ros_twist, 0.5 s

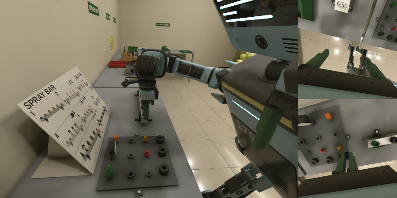R 468 -182 980, 0 -1 -100, 1 -100 1, 11. L 316 245 1148, 0 0 -100, 0 -100 0, 110. Base. Camera 521 351 1303, -11 -90 -42, -99 10 4

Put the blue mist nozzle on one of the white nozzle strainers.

right_twist: {linear: {x: -0.003, y: -0.235, z: 0.017}, angular: {x: 0.00, y: 0.00, z: 0.00}}
right_gripper: {position: 0.008}
left_twist: {linear: {x: 0.000, y: 0.000, z: 0.000}, angular: {x: 0.00, y: 0.00, z: 0.00}}
left_gripper: {position: 0.110}
cmd_vel: {linear: {x: 0.000, y: 0.000}, angular: {z: 0.000}}
